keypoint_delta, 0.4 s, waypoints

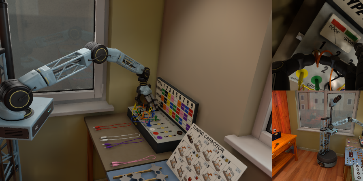R 124 771 1714, 12 99 0, 80 -10 -60, 6, tips 0 -18 157, 30 98 176, 0 12 159, -30 95 176. Base. Camera 1631, 3 35 94, 100 -8 0

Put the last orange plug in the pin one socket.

R499518499506499496496501503t500514493i500500500m500480488r500500500 B500500500
